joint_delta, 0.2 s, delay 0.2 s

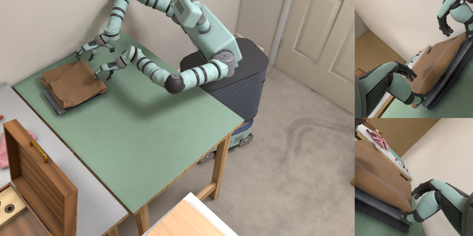R joints 135 67 -111 99 -155 60 -103, 749 -196 77, 45 -4 -89, 89 -6 45, 45, tips 12 11 104, 18 68 105, 3 68 105. L joints 119 41 -79 93 62 -87 110, 712 -17 80, 44 -4 -90, -89 7 -44, 45, tips 12 -11 104, 18 -68 105, 4 -68 105. Torso joints 58. Base. Camera 968 1315 1392, -29 -56 -78, -90 44 1

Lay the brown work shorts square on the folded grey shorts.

R536504501479620499409506t500497500i500503500m500502500 L538507511477614481457506t500503500i500497500m500497500 T501 B500500500
